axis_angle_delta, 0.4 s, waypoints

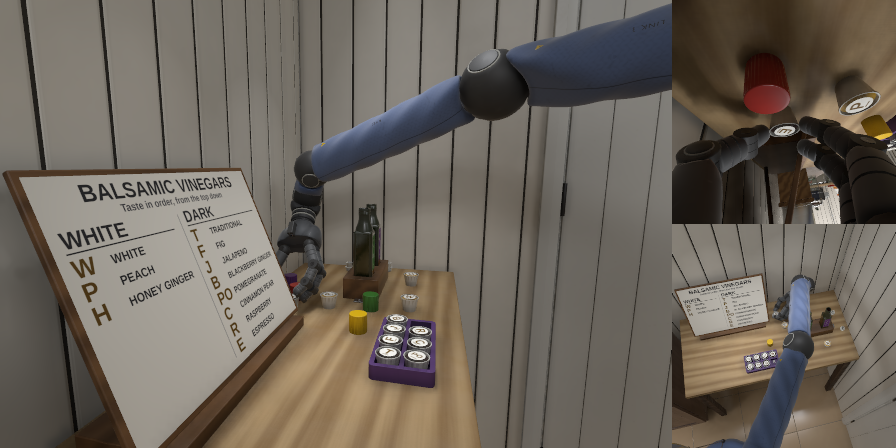R 979 -57 872, -40 54 -74, -89 -42 17, 34, tips 0 -29 176, 15 27 178, -15 28 178. Base. Camera 336 425 1145, 71 -69 -15, -70 -72 0

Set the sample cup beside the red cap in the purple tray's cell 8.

position: 0.0 0.0 0.6; gripper: 1.3; thumb: 0.0 0.9 -0.2; index: 0.0 -0.9 -0.2; middle: 0.0 -0.6 -0.1
base: 0.0 0.0 0.0
